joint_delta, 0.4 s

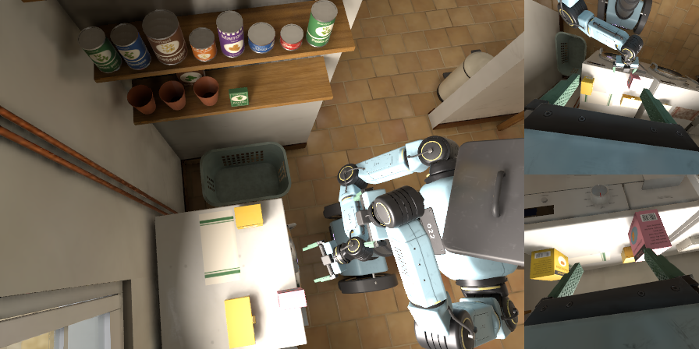R joints 37 7 -65 110 -1 -93 58, 443 48 139, 70 14 -70, -17 98 2, 110. L joints 129 0 -80 67 -56 111 -103, 353 -52 550, 0 0 -100, 0 100 0, 110. Torso joints 381. Camera 639 10 1355, -5 -27 -96, -99 15 1

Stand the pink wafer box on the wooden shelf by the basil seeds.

R529374432355400563541500
